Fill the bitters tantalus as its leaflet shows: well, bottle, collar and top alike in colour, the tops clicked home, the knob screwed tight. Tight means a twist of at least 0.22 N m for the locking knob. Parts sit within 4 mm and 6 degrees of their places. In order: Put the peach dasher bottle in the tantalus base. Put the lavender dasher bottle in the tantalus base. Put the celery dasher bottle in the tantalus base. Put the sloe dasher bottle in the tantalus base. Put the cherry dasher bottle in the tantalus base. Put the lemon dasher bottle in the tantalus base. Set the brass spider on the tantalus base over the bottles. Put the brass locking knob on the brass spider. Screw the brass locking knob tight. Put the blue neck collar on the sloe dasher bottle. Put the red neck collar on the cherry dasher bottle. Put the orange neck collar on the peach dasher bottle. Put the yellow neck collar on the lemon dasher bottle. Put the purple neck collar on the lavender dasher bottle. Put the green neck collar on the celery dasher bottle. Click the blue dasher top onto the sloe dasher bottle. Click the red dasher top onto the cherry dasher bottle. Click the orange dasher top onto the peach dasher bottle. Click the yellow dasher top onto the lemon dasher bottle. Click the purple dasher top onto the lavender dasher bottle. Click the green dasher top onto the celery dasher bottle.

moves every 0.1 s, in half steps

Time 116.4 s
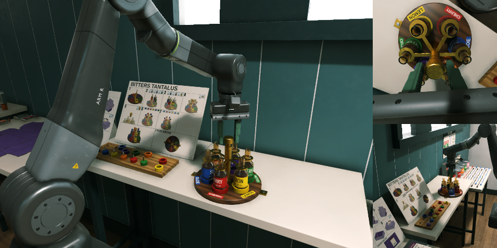C521 R529584431500600500402500481039e464479384

R498498498500396502500
R498498500500394500500
R498498500500394500500
R498498498500396500500
R498498498500396500500
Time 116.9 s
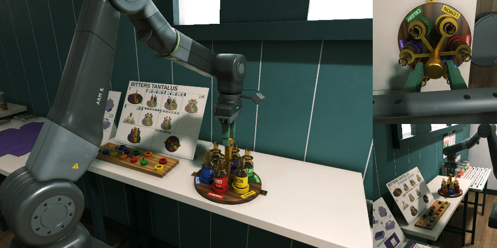C521 R529584431500600500462500408039e464479384

R498498498500396500500
R498498500500396500500
R498500500500396500500
R498500498500394500500
R498498498500394500500
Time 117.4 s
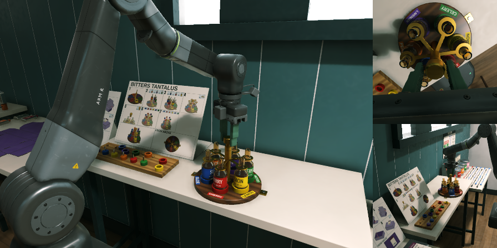C521 R529584431500600500556500417039e464479384

R498498498500396500500
R498498500500396498500
R498498500500396498500
R498498498500396500500
R498498498500402500500
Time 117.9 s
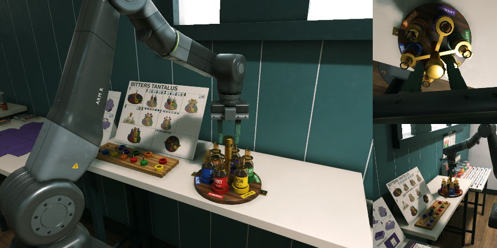C521 R529584431500600500600500500039e464479384

R498498498500438500500
hold
hold
R498500500500500500461
hold
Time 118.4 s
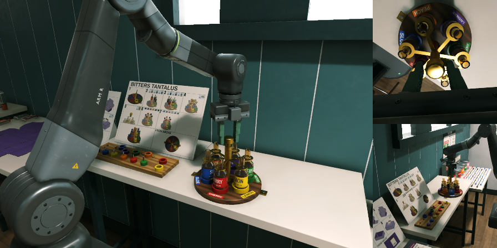C521 R529584431500600500596500528039e464479384

hold
hold
R498498498500508500500
R498498498500546500500
R498498498500588500500
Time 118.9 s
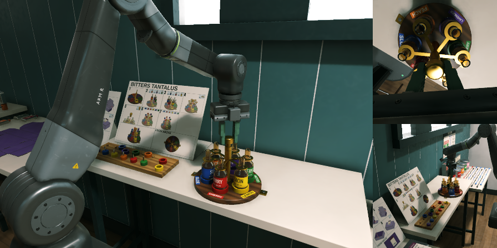C521 R529584431500600500599500514031e464479384

R498498498500608500500
R498498498500610500500
R498498498500610500500
R498496498500610500500
R498496498500610500500
